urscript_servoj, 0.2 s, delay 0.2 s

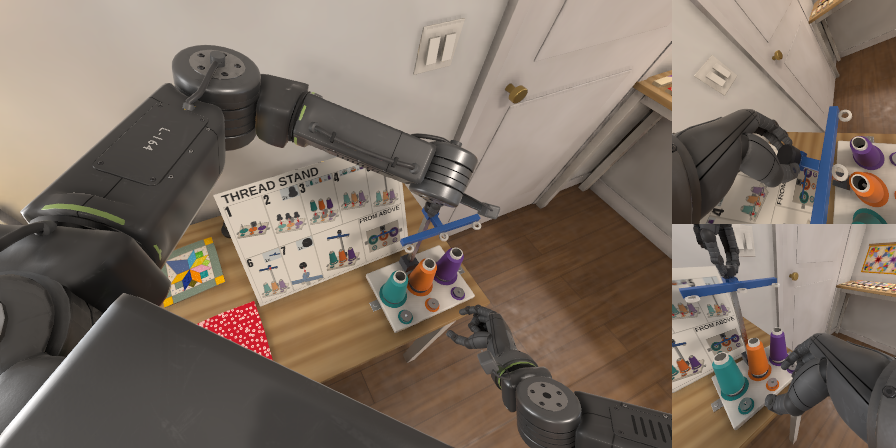R joints 61 58 -123 130 153 55 -24, 365 -119 158, 18 63 -76, 96 -27 0, 24, tips 12 13 104, 12 64 105, 5 36 63, -8 34 55, -18 33 50. L joints 86 20 -103 103 45 -76 94, 524 -6 271, 0 0 -100, -100 1 0, 24, tips 13 -22 104, 20 -58 105, 5 -59 105, -8 -34 53, -17 -33 48. Torso joints 885. Base. Head 23 56. Camera 120 26 743, 51 22 -83, 39 -92 0
servoj([1.0689, 1.0125, -2.1467, 2.2611, 2.6727, 0.9654, -0.4245]) # right
rq_move(178) # right
set_thumb([0.012, 0.013, 0.104]) # right
set_index([0.012, 0.064, 0.105]) # right
set_middle([0.005, 0.036, 0.063]) # right
set_ring([-0.008, 0.034, 0.055]) # right
set_little([-0.018, 0.033, 0.050]) # right
servoj([1.5088, 0.3432, -1.8042, 1.7978, 0.7834, -1.3237, 1.6325]) # left
rq_move(181) # left
set_thumb([0.013, -0.022, 0.104]) # left
set_index([0.020, -0.058, 0.105]) # left
set_middle([0.005, -0.059, 0.105]) # left
set_ring([-0.008, -0.034, 0.053]) # left
set_little([-0.017, -0.033, 0.048]) # left
set_torso([0.885])
set_base([0.000, 0.000, 0.0000])
set_head([0.3996, 0.9762])

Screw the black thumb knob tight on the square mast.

servoj([1.0743, 1.0152, -2.1466, 2.2659, 2.6795, 0.9644, -0.4283]) # right
rq_move(177) # right
servoj([1.6023, 0.4820, -1.9087, 1.7616, 1.0833, -0.7258, 0.7695]) # left
rq_move(228) # left
set_thumb([0.014, -0.033, 0.101]) # left
set_index([0.019, -0.052, 0.104]) # left
set_middle([0.005, -0.054, 0.103]) # left
set_ring([-0.008, -0.034, 0.050]) # left
set_little([-0.017, -0.033, 0.045]) # left
set_torso([0.883])
